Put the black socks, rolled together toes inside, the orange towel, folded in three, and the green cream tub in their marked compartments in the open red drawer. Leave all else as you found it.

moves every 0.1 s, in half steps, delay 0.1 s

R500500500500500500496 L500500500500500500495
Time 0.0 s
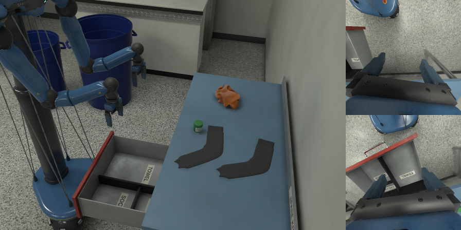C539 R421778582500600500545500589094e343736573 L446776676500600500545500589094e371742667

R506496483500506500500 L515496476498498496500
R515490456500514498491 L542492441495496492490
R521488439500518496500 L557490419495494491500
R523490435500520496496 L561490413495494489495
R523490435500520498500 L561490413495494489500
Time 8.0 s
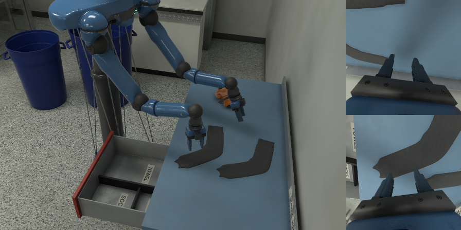C539 R532794547507599493596495527055e456749587 L604793609538590480537505593048e515745667

B531513492
B531513493
B530512493
B529511493
B528511493
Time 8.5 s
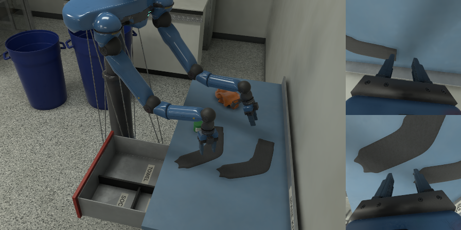C539 R546794539507600493597495524055e472749582 L621793599537590479540505592048e533745660

B526511493
B524510494
B523509495
B521508495
B518507495
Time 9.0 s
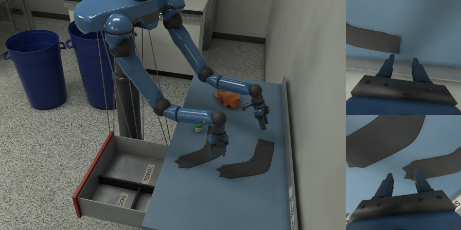C539 R558794533507600493598495522055e485749577 L634793591536590478542505591048e548745654

B516506496
B514506497
B511505497
B508503498
B506502499
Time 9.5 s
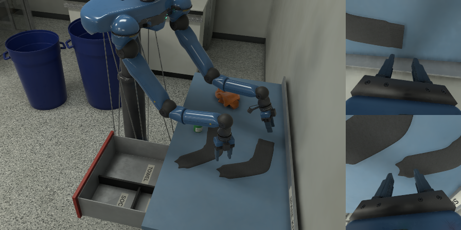C539 R564794529507600493598495520055e492749574 L641794586536591477543505590048e557745650

hold
hold
hold
hold
hold
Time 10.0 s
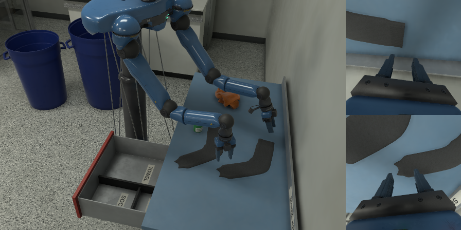C539 R565794529507600493598495520055e493749573 L641793586536590477543505590048e558745649

hold
R494534487500498498500 L493534491498498502500
R487566475502498496500 L484566480494498503500
R485572475 L482572480494498503500
R488564479500498496500 L484564484
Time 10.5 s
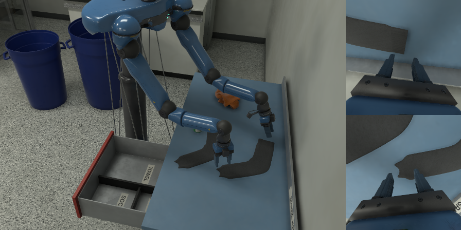C539 R564803525508599493598493521055e492750573 L639803583535590476542508590048e557745649

R493556489 L491556493498500500500
R498546498500500498488 L498544498498500500490
R506524503 L498524498496500500500
R510510503501500494476 L497514492494500503480
R517512504503500492500 L495516489491500507500
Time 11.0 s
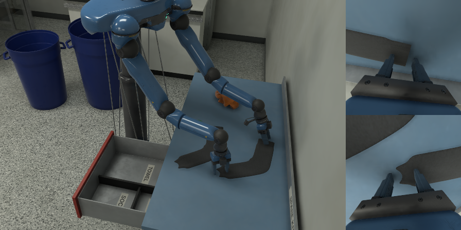C539 R562814523510599493597491522056e491750571 L638812581536590473542510590049e558744647

R523512506505500489469 L492516483489500507470
R525510505 L494514479
R522510502500502498490 L494514479500502502491
R524508501497502510490 L493512477514502496492
R522506500496500523495 L496510480523500491495
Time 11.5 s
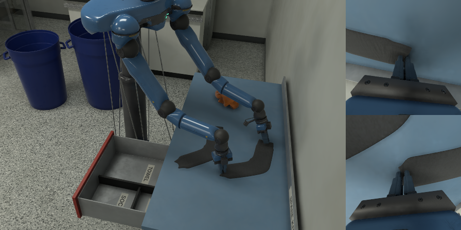C539 R566814525513599494597489521011e491750572 L636813579534590472541512590008e558744647

R516504498495500525495 L498508486525500489500
R506504501494500523495 L500508496523500491500
R502504502494500521500 L498508500519500494500
R500506500496500519500 L498508502517500494500
R500506500497500512500 L498508502511500495500
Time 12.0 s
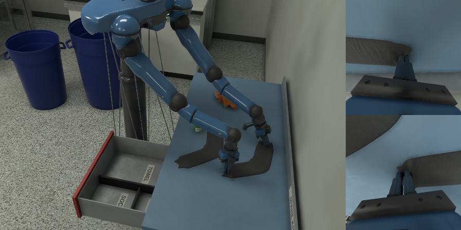C539 R569814525492599489597510521010e505736568 L636813576542590490542490590002e559736637

hold
hold
hold
R496506500 L498510504502500502500
hold
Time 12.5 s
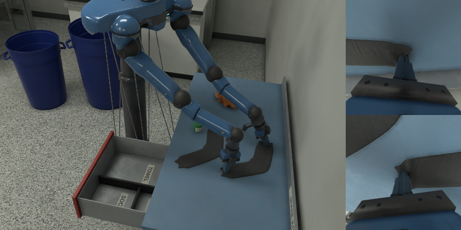C539 R569814525489599488597514521000e509730568 L636813576544589493541487590002e558735636

hold
hold
R496496498501500494512
R494486499505500487533
R494480497504500485500
R494480497502500486540
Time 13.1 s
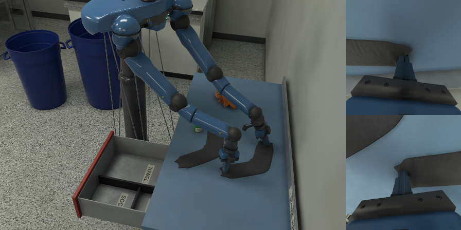C539 R568812525494599490597508522000e504738569 L636813576544590493542487590002e558734636

R494484499503500488540
R494484499503500488536
hold
R498498498502500498500
hold
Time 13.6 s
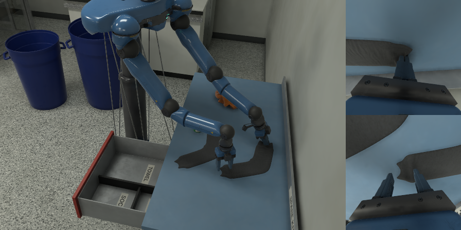C539 R566808524505600492598497522055e495746571 L636813576544589493542487590002e558734636

hold
hold
hold
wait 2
R502516502
R502530502
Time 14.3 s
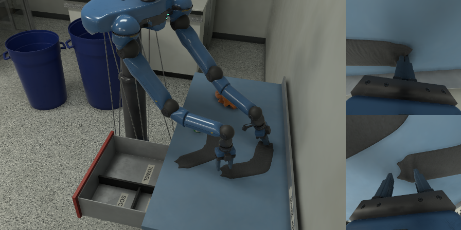C539 R566808524506600492598496522055e495747571 L636813576544589493542487590002e558734636

R500536502
R500532504500500500489
R506520503500500498500
R512508503502500496476
R517510504501500494500
